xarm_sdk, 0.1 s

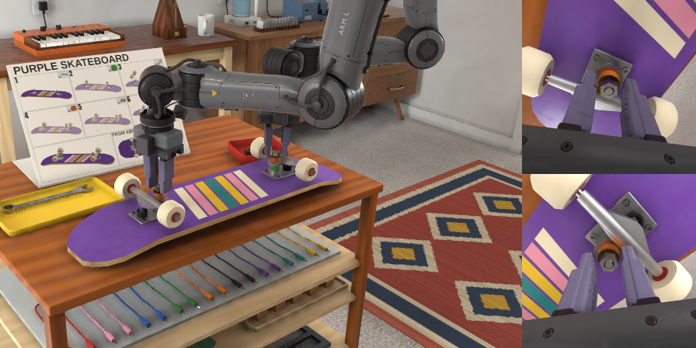R 271 -66 848, 0 0 -100, -90 -44 0, 29. L 432 221 848, 0 0 -100, -96 27 0, 29. Base. Camera -144 1296 1411, 29 -87 -40, -94 -33 4
right.set_servo_cartesian([270.8, -65.8, 848.1, -179.7, 0.1, -64.1])
right.set_gripper_position(264)
left.set_servo_cartesian([432.0, 221.4, 848.0, 180.0, -0.1, -105.6])
left.set_gripper_position(264)
base.move(0.0, 0.0, 0.0)

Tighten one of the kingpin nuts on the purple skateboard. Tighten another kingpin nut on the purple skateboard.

right.set_servo_cartesian([271.1, -65.7, 848.2, -179.7, 0.1, -37.1])
left.set_servo_cartesian([432.3, 222.2, 847.8, 180.0, -0.1, -78.5])
